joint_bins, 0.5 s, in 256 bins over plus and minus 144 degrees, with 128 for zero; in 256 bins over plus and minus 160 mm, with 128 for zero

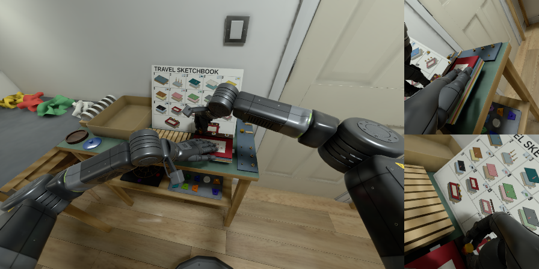R joints 100 17 -85 84 65 -65 46, 603 42 876, 0 5 -100, 89 45 3, 7, tips 8 37 123, 25 58 125, 7 58 125, -10 41 57, -22 41 51. L joints 67 41 -57 126 54 -72 26, 454 55 832, 9 -8 -99, -67 73 -12, 30, tips 56 -104 75, 27 -143 97, 4 -153 102, -18 -145 98, -40 -123 85. Torso joints 171. Base. Head 4 33. Camera 172 7 1256, 73 6 -68, 7 -100 -1

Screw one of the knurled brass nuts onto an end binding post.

128 128 128 128 128 128 128 24 118 112 134 131 137 131 129 135 131 128 128 128 128 128 128 128 128 128 128 128 128 128 39 128 128 128 128 128 128 128 128 128 128 128 128 128 128 128 128 128 128 128 128 128
